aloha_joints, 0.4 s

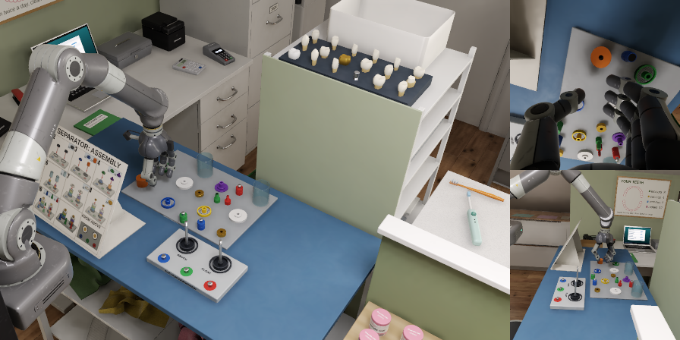R joints -13 48 -14 89 2 52 -28, 670 25 75, 0 0 -100, 99 11 0, 34, tips 0 -30 176, 30 28 178, 0 28 178, -30 28 178. Torso joints 871. Base. Camera -502 -842 1274, 71 31 -63, 44 -90 4
[-0.219, 0.841, -0.252, 1.559, 0.031, 0.901, -0.496, 0.22, 0.000, -0.030, 0.176, 0.030, 0.028, 0.178, 0.000, 0.028, 0.178, -0.030, 0.028, 0.178, 0.871, 0.000, 0.000, 0.000]

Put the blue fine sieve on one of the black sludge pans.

[-0.205, 0.828, -0.251, 1.581, 0.034, 0.891, -0.512, 0.23, 0.000, -0.030, 0.176, 0.030, 0.027, 0.178, 0.000, 0.028, 0.178, -0.030, 0.027, 0.178, 0.871, 0.000, 0.000, 0.000]
